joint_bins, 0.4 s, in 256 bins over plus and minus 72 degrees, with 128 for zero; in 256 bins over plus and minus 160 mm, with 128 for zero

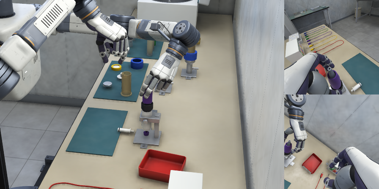R joints 122 56 -79 114 -90 97 -122, 471 -223 375, 0 0 -100, 100 0 0, 15, tips 15 26 124, 15 68 125, 6 44 74, -10 40 66, -22 39 59. L joints 87 4 -70 46 118 -98 -44, 552 -47 197, -40 7 -92, 19 98 0, 57, tips 15 -11 124, 23 -83 125, 6 -83 125, -10 -40 66, -22 -39 60. Torso joints 595. Camera 712 -1379 897, -12 87 -47, 99 15 2

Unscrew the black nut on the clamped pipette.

128 128 128 128 128 128 128 40 128 128 128 128 128 128 128 128 128 128 128 128 128 128 128 121 129 127 130 124 132 124 117 127 129 128 128 129 128 128 128 128 127 129 129 129 128 128 128
